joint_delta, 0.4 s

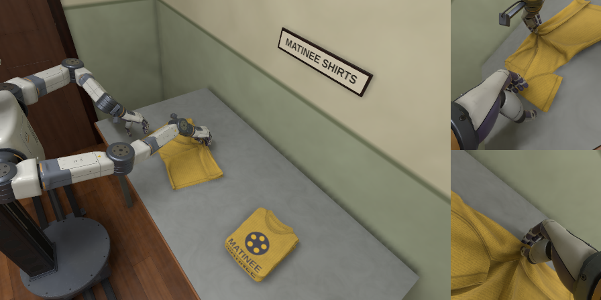R joints 78 -3 -87 30 50 -41 44, 812 3 40, 19 2 -98, 98 11 19, 0, tips 16 43 122, 21 58 125, 4 58 124, -12 54 122, -28 56 110. L joints 79 46 -88 122 44 -80 80, 517 137 83, 0 -1 -100, -100 0 0, 57, tips 15 -10 124, 21 -83 126, 4 -83 125, -13 -83 122, -28 -86 109. Torso joints 634. Base. Camera 391 -936 1026, 36 60 -71, 89 -44 8

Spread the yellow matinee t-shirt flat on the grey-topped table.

R489483504461503520482499t500507498i499493498m500499499r500500500l500500500 L500500500500500500500501t500500500i500500500m500500500r500500500l500500500 B500500500
